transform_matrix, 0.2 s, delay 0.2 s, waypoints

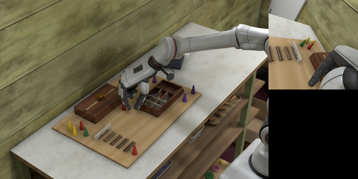R 576 225 72, 5 5 -100, 67 74 7, 0, tips 22 51 177, 22 82 179, 9 62 106, -14 57 93, -30 55 85. Camera -393 1241 1182, 55 -59 -59, -74 -68 -2
matrix: -0.740 0.671 0.053 0.576 0.673 0.738 0.048 0.225 -0.007 0.071 -0.997 0.072; gripper: 0.000; thumb: 0.022 0.051 0.177; index: 0.022 0.082 0.179; middle: 0.009 0.062 0.106; ring: -0.014 0.057 0.093; little: -0.030 0.055 0.085

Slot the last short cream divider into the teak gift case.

matrix: -0.552 0.831 0.070 0.581 0.834 0.551 0.031 0.272 -0.013 0.076 -0.997 0.069; thumb: 0.021 0.051 0.177; index: 0.023 0.083 0.179; middle: 0.008 0.062 0.106; ring: -0.014 0.058 0.093; little: -0.031 0.056 0.084
